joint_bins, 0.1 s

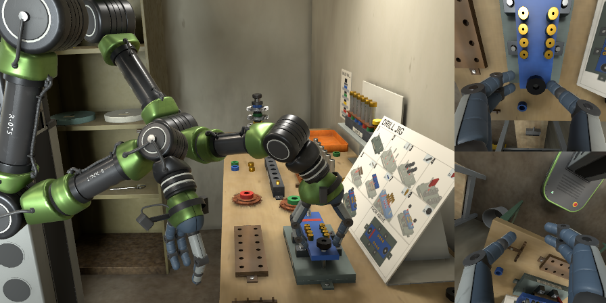R joints 5 -27 144 -32 -91 -133, 304 -300 103, 0 0 -100, -50 87 0, 46, tips 0 -32 145, 12 31 146, -12 31 147. L joints -44 35 68 -24 -71 -142, 575 -194 87, -1 0 -100, 99 -12 -1, 51, tips 0 36 145, 12 -32 147, -12 -31 147. Torso joints 666. Base. Camera 372 -987 531, 2 96 -29, 100 -3 -4

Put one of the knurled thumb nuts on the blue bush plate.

128 128 128 128 128 128 93 128 128 128 128 128 128 128 128 128 128 127 129 128 128 128 170 128 125 128 128 128 128 128 128 128 128 128 128 128
